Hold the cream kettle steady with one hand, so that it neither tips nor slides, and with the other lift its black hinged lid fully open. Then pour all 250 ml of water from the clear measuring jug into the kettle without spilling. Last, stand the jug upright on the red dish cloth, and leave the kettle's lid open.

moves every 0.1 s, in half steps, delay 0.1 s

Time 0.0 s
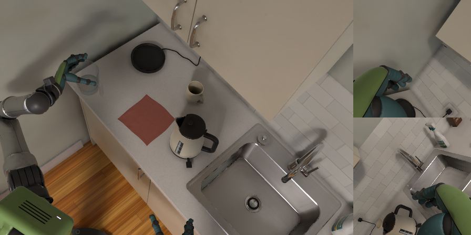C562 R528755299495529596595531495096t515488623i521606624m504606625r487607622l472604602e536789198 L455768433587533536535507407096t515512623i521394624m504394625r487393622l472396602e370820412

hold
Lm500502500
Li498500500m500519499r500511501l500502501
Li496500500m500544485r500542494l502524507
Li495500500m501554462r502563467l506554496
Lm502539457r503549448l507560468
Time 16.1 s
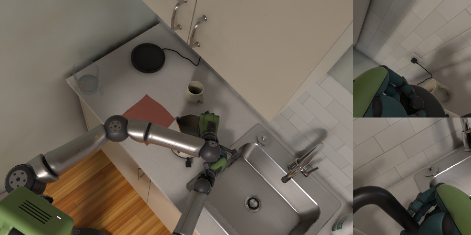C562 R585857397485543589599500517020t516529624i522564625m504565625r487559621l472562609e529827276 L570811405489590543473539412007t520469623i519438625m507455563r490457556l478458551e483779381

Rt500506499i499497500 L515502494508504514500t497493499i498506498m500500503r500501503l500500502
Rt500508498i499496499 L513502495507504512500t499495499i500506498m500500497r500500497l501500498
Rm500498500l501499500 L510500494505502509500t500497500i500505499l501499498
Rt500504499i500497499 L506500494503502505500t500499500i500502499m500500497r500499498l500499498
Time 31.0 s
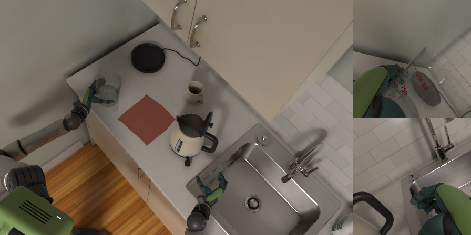C562 R576846361485543589599500517080t515499624i521594626m504594626r487595621l472596607e536835232 L467851458592517536537494407096t513510623i521385618m504389623r487390620l472394601e361859375

L578490431494530501500e504472542
L571488431491532501500e501466546
L566486426489534502500e502458550
L564486423488536500500e504450554
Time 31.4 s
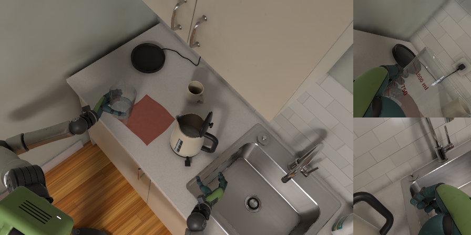C562 R576846361485543589599500517080t515499624i521594626m504594626r487595621l472596607e536835232 L484850442597519512515487402096t514510623i521385618m504389623r487390620l472394601e361854384

L562486424488536500500e510448557
L562484424487536501500e518448559
L562484424487536501500e526448559
L559484423487536501500e532446558
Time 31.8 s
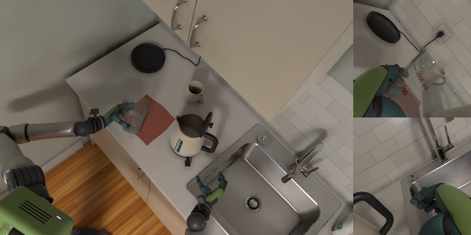C562 R576846361485543589599500517080t515499624i521594626m504594626r487595621l472596607e536835232 L497847424597519484489478403096t514510623i520385618m504389623r487390620l472394601e364844395

L554480422488534500500e535446556
L542472413490534499500t500473502i500520506r501513503e529448546
L524468407490532499500e521450536
L515464403490532499500e518452531
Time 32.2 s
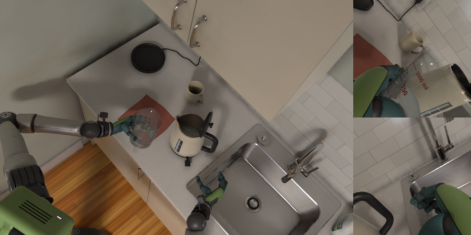C562 R577846361485543589599500517080t515499624i521594626m504594626r487595621l472596607e536835232 L507842405590517459465470411096t514510623i520385618m504389623r487390620l472394601e370833407

L514462401492532498500e523456531
L513462404492530498500e530464527
L513462409491530501500e536470525
L521460430486526504500e544466527
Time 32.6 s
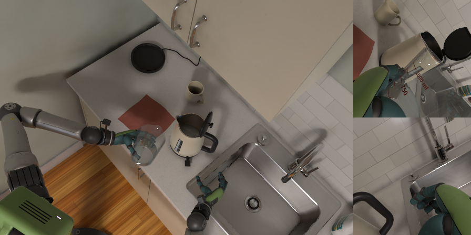C562 R576846361485543589599500517080t515499624i521594626m504594626r487595621l472596607e536835232 L510835383578512439446464424096t514510623i520385618m504389623r487390620l472394601e375825413

L526456457480520509500
L530456499475510517500
L532456527474504522500t500474502r501514504
L535462540474500522500
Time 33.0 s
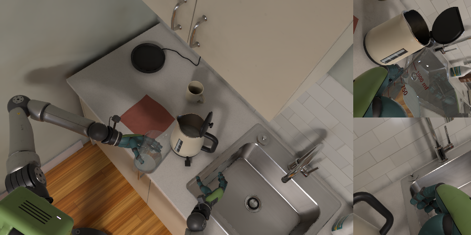C562 R576846361485543589599500517080t515499624i521594626m504594626r487595621l472596607e536835232 L515826377569508429442448437096t514510623i520385618m504389623r487390620l472394601e385818418

L533470536476500519500
L524478530481500516500r502516504
L518484522487500513500
hold
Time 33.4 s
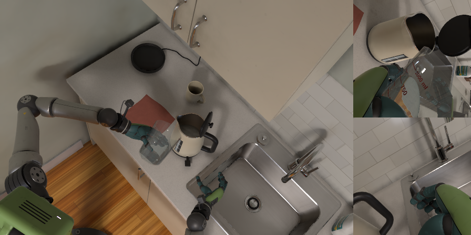C562 R576846361485543589599500517080t515499624i521594626m504594626r487595621l472596607e536835232 L521820384568506427450431447096t515510623i520385618m504389623r487391621l472394601e393820420

L504496502498500501500t498475502r501514503
L500498500
hold
hold
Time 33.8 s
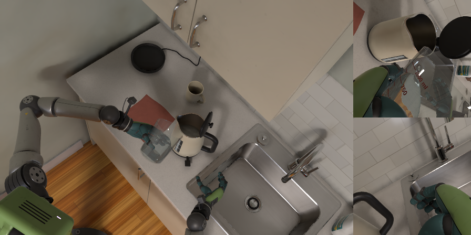C562 R576846361485543589599500517080t515499624i521594626m504594626r487595621l472596607e536835232 L522819385568506427451430448096t515510623i520385618m504389623r487391621l472394601e395821420

Lt497475502
hold
hold
L508496509493500504500
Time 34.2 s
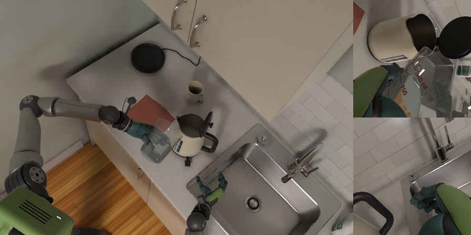C562 R576846361485543589599500517080t515499624i521594626m504594626r487595621l472596607e536835232 L522819385568506427451430448096t515510623i520385618m504389623r487391621l472394601e395821420

L516492516487500510500
L524488521485500514500t496476502r502515503
L525488522483500515500
L521492520485500514500
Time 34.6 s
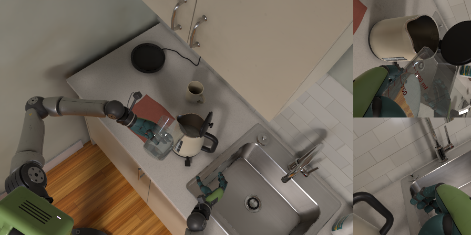C562 R576846361485543589599500517080t515499624i521594626m504594626r487595621l472596607e536835232 L526818388568504427457422455096t514510623i520385618m504389623r487391621l472394601e400823420

L516494516487500513500
L512494512487500510500i500520506r501516504
L511494510491500508500
L507496508492500507500
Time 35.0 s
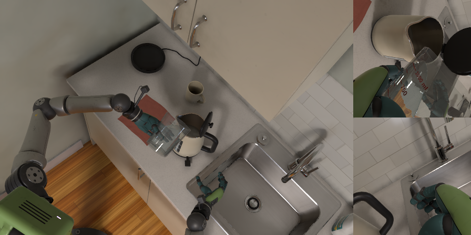C562 R576846361485543589599500517080t515499624i521594626m504594626r487595621l472596607e536835232 L529817391567503426464414464096t514510623i520385618m504389623r487391621l472394601e407824420

L505494504492500507500
L503494505494500506500
L503494505494500506500
L505496504492500507500
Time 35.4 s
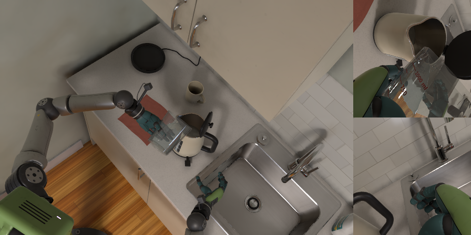C562 R576846361485543589599500517080t515499624i521594626m504594626r487595621l472596607e536835232 L530816393567502426468411468096t514510623i520385618m504389623r487391621l472394601e410825420

L505496504491500505500
L502494503493500504500
L502492503494500506500
L502494503492500507500
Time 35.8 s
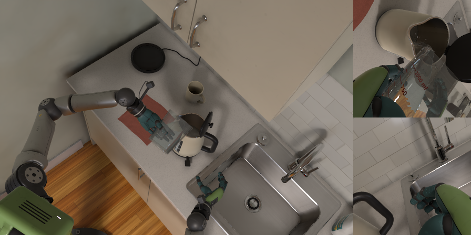C562 R576846361485543589599500517080t515499624i521594626m504594626r487595621l472596607e536835232 L531815394567501426471408474096t514510623i520385618m504389623r487391621l472394601e412825420

L502496503492500507500
L499494503494500506500
L502492503494500506500
L502494503494500506500
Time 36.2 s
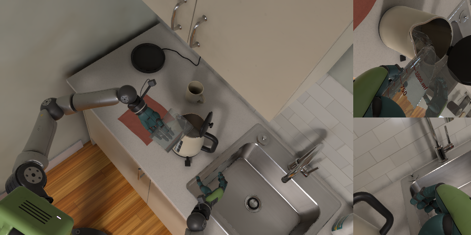C562 R576846361485543589599500517080t515499624i521594626m504594626r487595621l472596607e536835232 L531814394567500426476405478096t514510623i520385618m504389623r487391621l472394601e414824420

L502494503492500507500
L503492505491500505500
L503494505493500504500
L501494506494500506500
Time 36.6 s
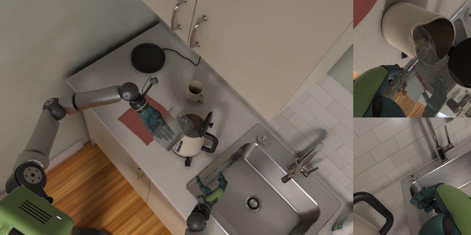C562 R576846361485543589599500517080t515499624i521594626m504594626r487595621l472596607e536835232 L532812395567499426480403484096t514510623i520385618m504389623r487391621l472394601e416824420

L500494504492500507500
L502494503492500507500t498475502i500521506
L505492504492500507500
L504492507491500508500
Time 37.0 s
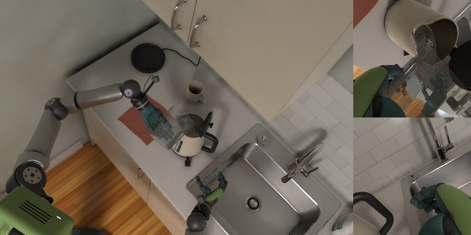C562 R576846361485543589599500517080t515499624i521594626m504594626r487595621l472596607e536835232 L532811396567498426485402489096t515510623i520385618m504389623r487391621l472394601e418823420

L504492507491500508500
L504490507491500508500
L507490508491500508500
L507492508490500511500
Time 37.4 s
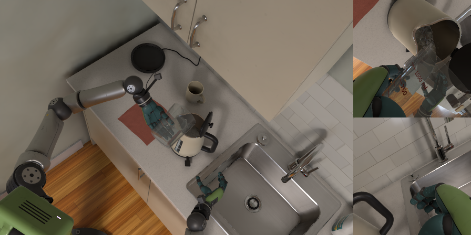C562 R576846361485543589599500517080t515499624i521594626m504594626r487595621l472596607e536835232 L533809398567497426491400496096t515510623i520385618m504389623r487391621l472394601e422823420

L506492510488500512500
L506490510487500510500
L508488509487500510500
L508488509487500513500
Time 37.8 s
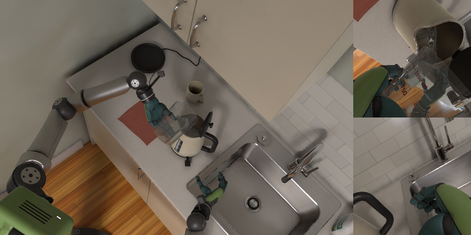C562 R576846361485543589599500517080t515499624i521594626m504594626r487595621l472596607e536835232 L535807400568495426499400505096t515510623i520385618m504389623r487391621l472394601e426821420

L509486511487500513500
L508488509486500511500t495475502i501521506r502515503
L508490509487500510500
L507492508489500509500
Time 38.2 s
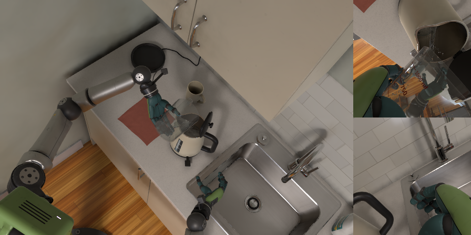C562 R576846361485543589599500517080t515499624i521594626m504594626r487595621l472596607e536835232 L536805402568494427508402516096t515510623i521385618m504389623r488391621l472394601e431819419

L507492508491500508500
L503496505494500506500
L502496503498500504500
L501498502
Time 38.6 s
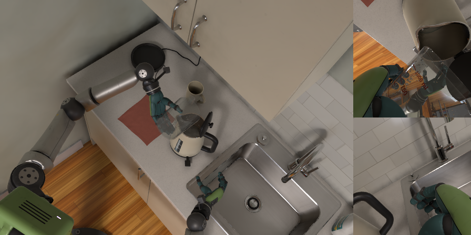C562 R576846361485543589599500517080t515499624i521594626m504594626r487595621l472596607e536835232 L537803404568493427513403521096t515510623i521385618m504389623r488391621l472394601e435818418

hold
hold
hold
L497504495506500494500
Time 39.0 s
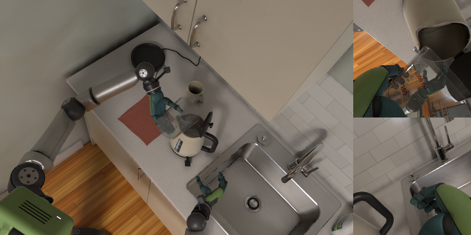C562 R576846361485543589599500517080t515499624i521594626m504594626r487595621l472596607e536835232 L538803404568493427514403522096t515510623i521385618m504389623r488391621l472394601e436818418

L492508491512500488500
L488512484519500484500
L486514480525500479500
L483516480528500477500
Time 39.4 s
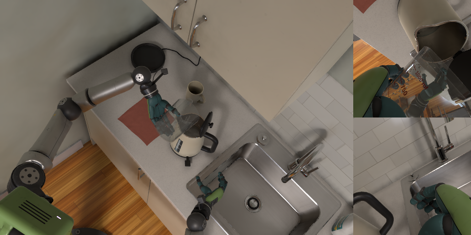C562 R576846361485543589599500517080t515499624i521594626m504594626r487595621l472596607e536835232 L536806401568495427504401511096t515510623i521385618m504389623r488391621l472394601e431819419

L483518480528500477500
L484518477528500477500
L484518477529500474500
L483516480529500474500
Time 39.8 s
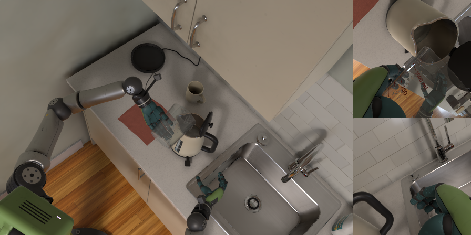C562 R576846361485543589599500517080t515499624i521594626m504594626r487595621l472596607e536835232 L532810397567498426486401490096t515510623i521385618m504389623r488391621l472394601e421823420

L483516480530500476500
L482516478530500476500e451496503
L482516478528500477500
L480518474528500477500
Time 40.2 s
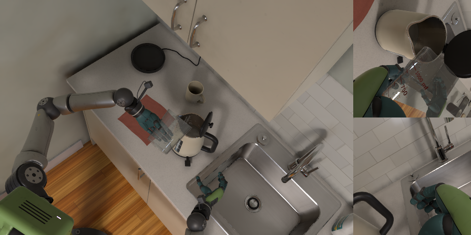C562 R576846361485543589599500517080t515499624i521594626m504594626r487595621l472596607e536835232 L529813392567502426468411469096t515510623i521385618m504389623r488391621l472394601e411824420

L476520470530500476500
L468522465530500476500
L461524458528500477500
L459522457528500477500
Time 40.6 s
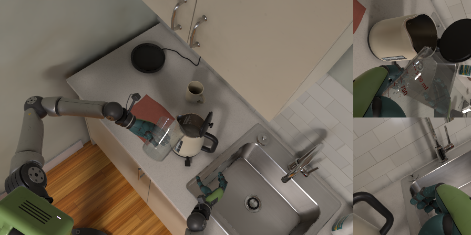C562 R576846361485543589599500517080t515499624i521594626m504594626r487595621l472596607e536835232 L523818385568506427453427450096t515510623i521385618m504389623r488391621l472394601e399822420

L460524463528498477500
L468530500526494478500
L477536544527488482500
L485540576524484486500
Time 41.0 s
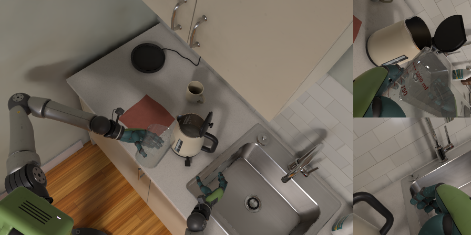C562 R576845361485543589599500517080t515499624i521594626m504594626r487595621l472596607e536835232 L515825382572509431444448436096t515511623i521385618m504389623r488391621l472394601e386815419

L488542593522482487500
L490544597523482489500
L492544597523482489500
L493542599523482489500
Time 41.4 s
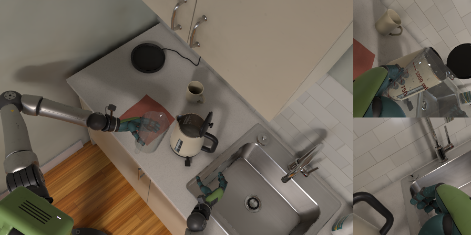C562 R576846361485543589599500517080t515499624i521594626m504594626r487595621l472596607e536835232 L513834402581513442449466421096t514511623i521385618m504389623r488391621l472394601e379809418

L490544601523480489500
L489544599522480487500
L489546599522480487500
L492544593521480488500
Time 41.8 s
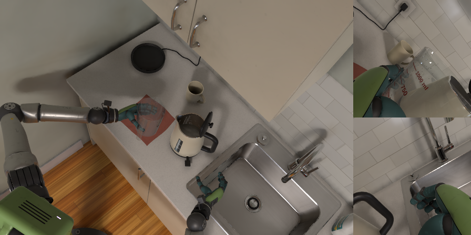C562 R576846361485543589599500517080t515499624i521594626m504594626r487595621l472596607e536835232 L511844424589514456458486410096t514511623i521385618m504389623r488391621l472394601e375824413

L493544583519482489500
L497548558515488494500
L498550532507492496500
L500550512
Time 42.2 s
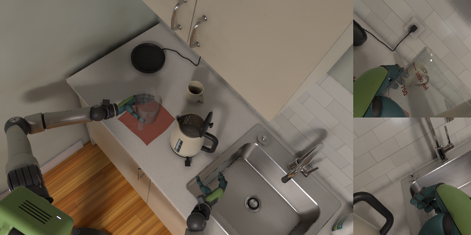C562 R576846361485543589599500517080t515499624i521594626m504594626r487595621l472596607e536835232 L510854440594513467467500406096t514511623i521385618m504389623r488391621l472394601e377841405

L499542503500498500500t497474502i500521506m500515502r500515503
L500524500
hold
hold
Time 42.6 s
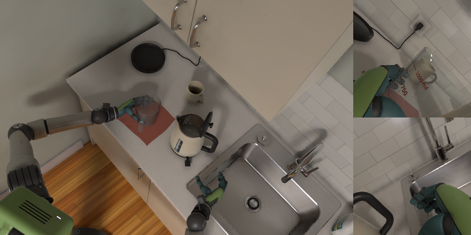C562 R576846361485543589599500517080t515499624i521594626m504594626r487595621l472596607e536835232 L510861441594512469468500405096t514510623i521385618m504389623r487391621l472394601e379848401

hold
hold
L500500500
L500504500
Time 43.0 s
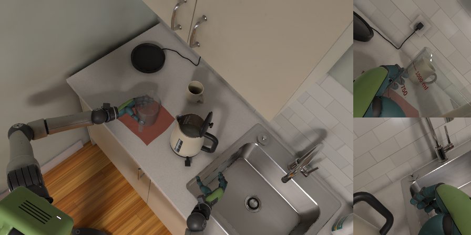C562 R576846361485543589599500517080t515499624i521594626m504594626r487595621l472596607e536835232 L510861441594512469468500405096t514510623i521385618m504389623r487391621l472394601e379848401

L500508500
L500510500
L500510500
L500508500
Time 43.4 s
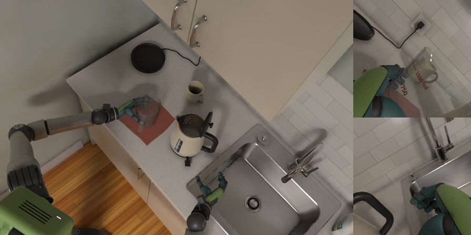C562 R576846361485543589599500517080t515499624i521594626m504594626r487595621l472596607e536835232 L510863441594512469468500405096t514510623i521385618m504389623r487391621l472394601e380849401

L500506500
L500506500
L500506500
L500500500
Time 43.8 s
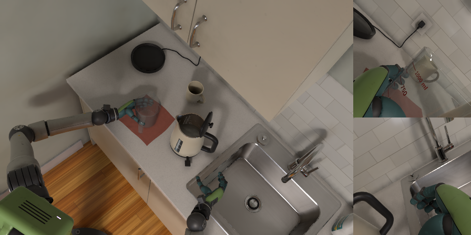C562 R576845361485543589599500517080t515499624i521594626m504594626r487595621l472596607e536835232 L510864441594512469468500405096t515511623i521385618m504389623r487391621l472394601e380850400

hold
hold
hold
hold
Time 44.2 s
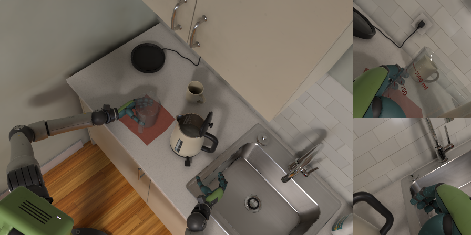C562 R576846361485543589599500517080t515499624i521594626m504594626r487595621l472596607e536835232 L510864441594512469468500405096t515511623i521385618m504389623r487391621l472394601e380850400

hold
Lt497476502r501510503
Lt498488502i500510504m500507502r501506502
Lt500501500i500499500m500499500r500501500
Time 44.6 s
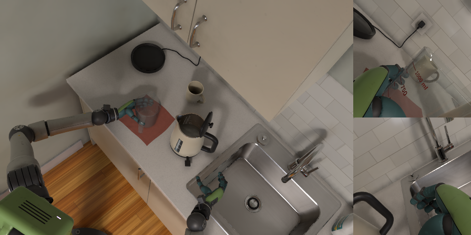C562 R576846361485543589599500517080t515499624i521594626m504594626r487595621l472596607e536835232 L510864441594512469468500405096t515511623i521385618m504389623r487391621l472394601e380850400

Li500499499m500499499r500500499l500499499
Lt500501500i500499499m500499499r500499499l500498498
Lt500500501i500499498m500499498r500498499l500496497
Lt500501500i500497498m500497498r500497498l500495496
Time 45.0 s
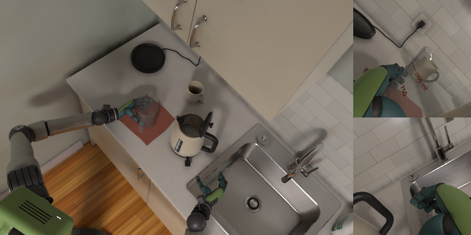C562 R576846361485543589599500517080t515499624i521594626m504594626r487595621l472596607e536835232 L510864441594512469468500405096t515515622i521383617m504387623r487389620l472395602e380850400

Lt501507497i500490492m500492494r500493495l499489492
Lt499511493i500489491m500492493r500493494l499488490
Lt500509494i500494495m500496496r500497497l499494495
Lt500502498i500501501m500502501r500500501l500500499
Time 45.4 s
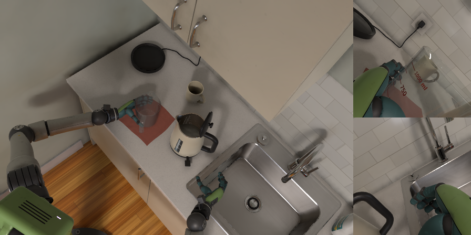C562 R576846361485543589599500517080t515499624i521594626m504594626r487595621l472596607e536835232 L510864441594512469468500405096t515524617i521372608m504379616r487382614l472385594e380850400

Lt502497501i500504504m500505504
Lt501497501i500505504r500501501
Lt500498501i500505504
Li500504504
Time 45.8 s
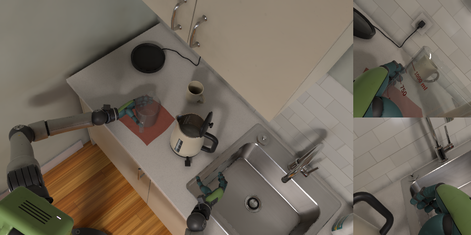C562 R576846361485543589599500517080t515499624i521594626m504594626r487595621l472596607e536835232 L510864441594512469468500405096t516523617i521376612m504383619r487383616l473389597e380850400

Li500504503
L490500503t500502499m500498499r500498499l499496496
L470496508i500503502l499497497
L451494515
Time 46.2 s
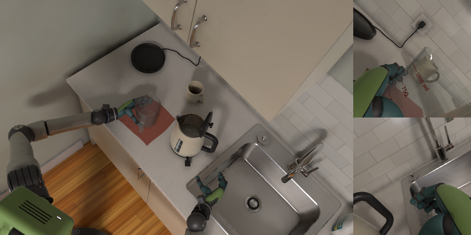C562 R576846361485543589599500517080t515499624i521594626m504594626r487595621l472596607e536835232 L509864442594512469469500405096t515523617i521381616m504382619r487382615l473388597e379850400

L441494518t500501499l499497497
L430494523
L414490527
L409480530
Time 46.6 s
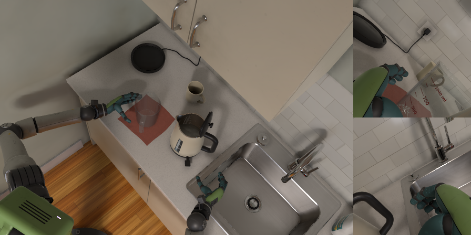C562 R576846361485543589599500517080t515499624i521594626m504594626r487595621l472596607e536835232 L494863446594512469469500405096t515524616i521382617m504381618r487381615l472388597e370844399

L415464529
L432456522
L451464515
L469478511
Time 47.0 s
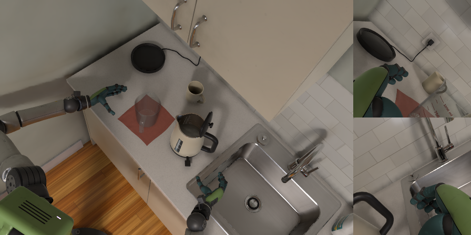C562 R576845361485543589599500517080t515499624i521594626m504594626r487595621l472596607e536835232 L477855452594512469469500405096t515524616i521382617m504381618r487381615l472388597e357832398

L487490505
hold
L500500500
hold
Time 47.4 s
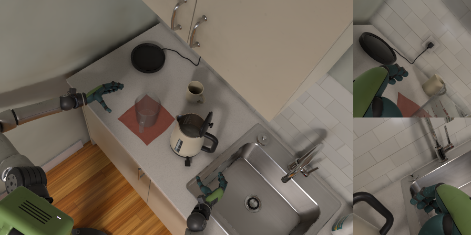C562 R576846361485543589599500517080t515499624i521594626m504594626r487595621l472596607e536835232 L475853453594512469469500405096t515524616i521382617m504381618r487381615l472388597e355828398

Ll499497497
hold
hold
hold
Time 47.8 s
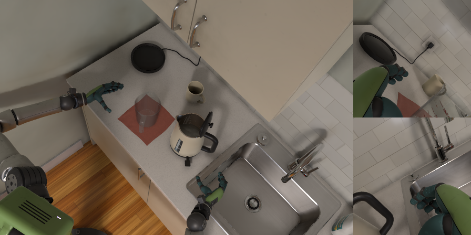C562 R576846361485543589599500517080t515499624i521594626m504594626r487595621l472596607e536835232 L475853453594512469469500405096t515524616i521382617m504381618r487381615l472388596e355828398

hold
hold
hold
hold
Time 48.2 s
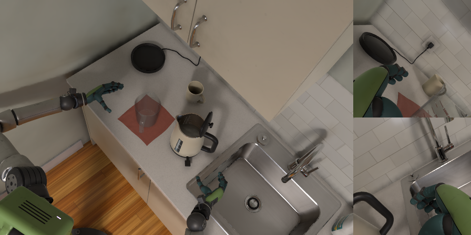C562 R576846361485543589599500517080t515499624i521594626m504594626r487595621l472596607e536835232 L475853453594512469469500405096t515524616i521382617m504381618r487381615l472388596e355828398

hold
hold
hold
hold
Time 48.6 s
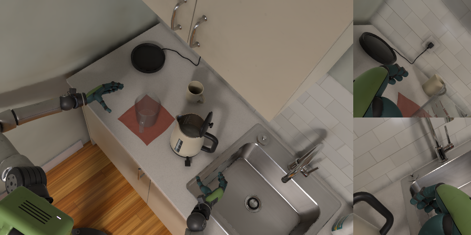C562 R576846361485543589599500517080t515499624i521594626m504594626r487595621l472596607e536835232 L475853453594512469469500405096t515524616i521382617m504381618r487381615l472388596e355828398

hold
hold
hold
hold
